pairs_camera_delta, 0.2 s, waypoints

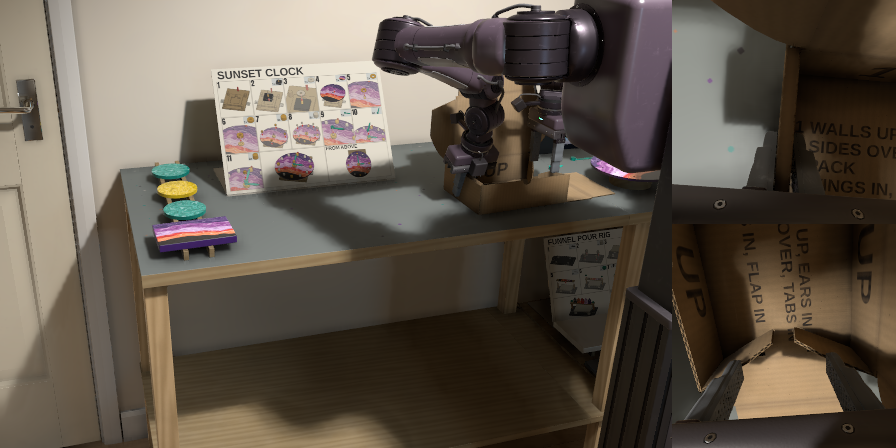R 494 -148 1869, -2 91 41, -35 -39 86, 75. L 290 -80 1829, -14 73 68, 94 -13 33, 12. Base. Camera 695, 2 -91 -41

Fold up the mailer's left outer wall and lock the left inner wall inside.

R: position x=+2 y=+9 z=+3 rotation rx=+0.0 ry=+0.3 rz=+0.1 grip=-1 | L: position x=+0 y=+0 z=+1 rotation rx=-0.1 ry=+0.0 rz=+0.0 grip=-5 | base forward=+0 left=+0 turn_left=-0.1
